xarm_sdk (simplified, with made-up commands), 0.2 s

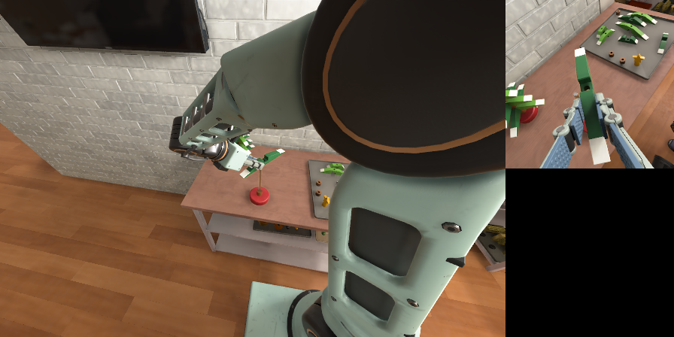R 425 200 284, 54 -45 -71, -63 -77 1, 20. Base. Camera 0 147 687, 70 11 -71, 15 -99 0
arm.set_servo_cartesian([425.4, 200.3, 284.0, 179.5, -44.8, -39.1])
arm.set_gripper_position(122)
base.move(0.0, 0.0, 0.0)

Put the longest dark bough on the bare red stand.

arm.set_servo_cartesian([446.3, 209.5, 279.0, 179.7, -44.9, -39.0])
arm.set_gripper_position(0)
base.move(-0.1, 0.2, 0.0)
